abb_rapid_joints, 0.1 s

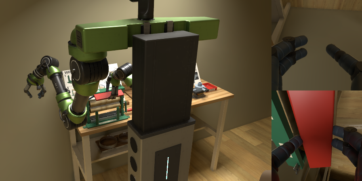R joints -36 2 139 -22 -84 -151, 461 -3 221, 32 20 -92, -94 1 -33, 44, tips 0 -31 145, 12 31 147, -12 31 146. L joints 10 26 110 -43 -102 -117, 608 401 232, 32 11 -94, 0 99 12, 30, tips 0 24 146, 12 -23 147, -12 -23 147. Torso joints 611. Base. Camera -818 486 840, 81 -43 -40, -46 -89 1
T_ROB_R: MoveAbsJ [-35.8,2.2,139.3,-22.3,-84.3,-151.5], vmax, fine, tool0;
T_ROB_R: g_MoveTo 44.1;
T_ROB_R: Set_thumb [0.0,-30.5,144.5];
T_ROB_R: Set_index [11.5,30.6,146.5];
T_ROB_R: Set_middle [-11.5,30.8,146.2];
T_ROB_L: MoveAbsJ [10.4,26.1,110.3,-43.2,-102.2,-117.3], vmax, fine, tool0;
T_ROB_L: g_MoveTo 29.5;
T_ROB_L: Set_thumb [0.0,23.8,145.7];
T_ROB_L: Set_index [11.5,-22.9,146.6];
T_ROB_L: Set_middle [-11.5,-22.7,146.7];
Set_torso [611.5];
Set_base [0.0,0.0,0.0];

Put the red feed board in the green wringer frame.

T_ROB_R: MoveAbsJ [-37.1,-6.8,135.5,-26.1,-69.3,-146.1], vmax, fine, tool0;
T_ROB_R: g_MoveTo 29.2;
T_ROB_R: Set_thumb [0.0,-10.1,138.5];
T_ROB_R: Set_index [11.5,12.7,141.6];
T_ROB_R: Set_middle [-11.5,14.1,142.3];
T_ROB_L: MoveAbsJ [10.4,26.1,110.1,-43.2,-102.1,-117.2], vmax, fine, tool0;
T_ROB_L: g_MoveTo 29.3;
T_ROB_L: Set_index [11.5,-23.3,146.5];
T_ROB_L: Set_middle [-11.5,-22.3,146.6];
Set_base [-0.1,0.2,0.0];
